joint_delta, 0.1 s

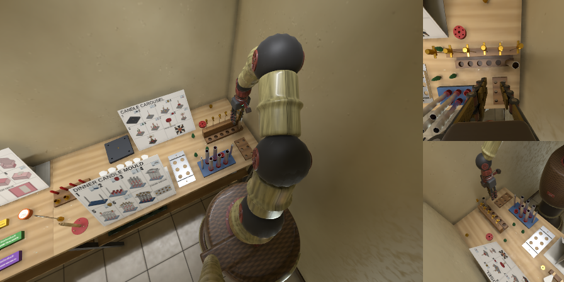R joints 26 21 35 86 1 37 -27, 548 -252 1019, 0 1 -100, 0 -100 -1, 33. Torso joints 378. Base. Camera 38 160 1853, 45 -21 -87, -43 -90 0

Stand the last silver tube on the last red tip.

R527562475430493529478500
